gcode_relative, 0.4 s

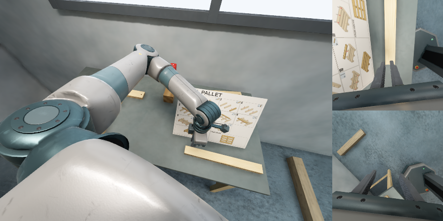R 424 -544 278, 0 0 -100, -91 41 0, 76. L 396 86 107, 0 1 -100, -86 -50 0, 16. Base. Head 37 54. Camera 113 42 729, 47 36 -81, 61 -80 0

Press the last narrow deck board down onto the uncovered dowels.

T1 G91 G1 X-0.1 Y-0.3 Z-0.1
T2 G91 G1 X10.7 Y-46.0 Z1.0 A0.0 B0.0 C-5.0 S16.3
